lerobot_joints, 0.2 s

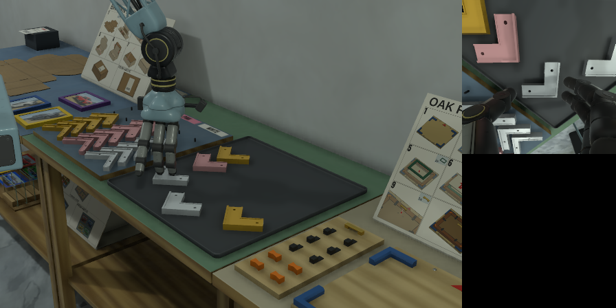R joints -58 48 -43 126 65 33 87, 526 186 58, -1 -2 -100, -52 -85 2, 88, tips 0 -57 176, 30 55 178, 0 55 178, -30 124 157. Torso joints 562. Base. Camera 117 -1204 693, 36 85 -40, 92 -39 1
{"j1.pos": -58.2, "j2.pos": 48.2, "j3.pos": -42.7, "j4.pos": 126.3, "j5.pos": 64.8, "j6.pos": 33.3, "j7.pos": 86.5, "grip.pos": 58, "thumb_x.pos": 0.0, "thumb_y.pos": -56.9, "thumb_z.pos": 176.1, "index_x.pos": 30.3, "index_y.pos": 54.5, "index_z.pos": 178.1, "middle_x.pos": 0.0, "middle_y.pos": 54.8, "middle_z.pos": 178.3, "ring_x.pos": -30.3, "ring_y.pos": 124.2, "ring_z.pos": 157.0, "t1.pos": 562.1, "forward.pos": 0.0, "left.pos": 0.0, "turn_left.pos": 0.0}

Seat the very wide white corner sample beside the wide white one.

{"j1.pos": -57.0, "j2.pos": 49.0, "j3.pos": -41.4, "j4.pos": 126.3, "j5.pos": 66.1, "j6.pos": 32.4, "j7.pos": 85.0, "grip.pos": 59, "thumb_x.pos": 0.0, "thumb_y.pos": -57.3, "thumb_z.pos": 176.1, "index_x.pos": 30.3, "index_y.pos": 54.6, "index_z.pos": 178.1, "middle_x.pos": 0.0, "middle_y.pos": 54.9, "middle_z.pos": 178.3, "ring_x.pos": -30.3, "ring_y.pos": 124.4, "ring_z.pos": 156.9, "t1.pos": 562.1, "forward.pos": 0.1, "left.pos": 0.0, "turn_left.pos": 0.0}
